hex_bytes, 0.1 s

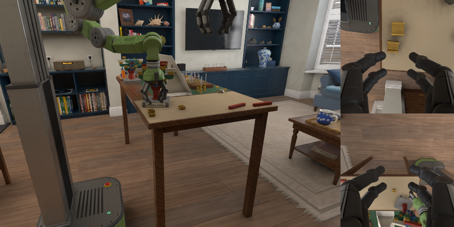R 147 -42 709, 0 100 0, -93 0 -36, 43, tips 18 -30 147, 18 29 147, -18 29 147, -18 -29 147. L -77 252 921, 0 100 1, 92 0 39, 41, tips 18 28 147, 18 -29 147, -18 -28 147, -18 28 147. Base. Camera 1158, 0 33 94, 100 1 0

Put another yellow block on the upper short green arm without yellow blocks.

800800800800800800A8C8008008008008008008008008008008008007FE7D386480880282CACD800800800800800800800800800800800800800800800
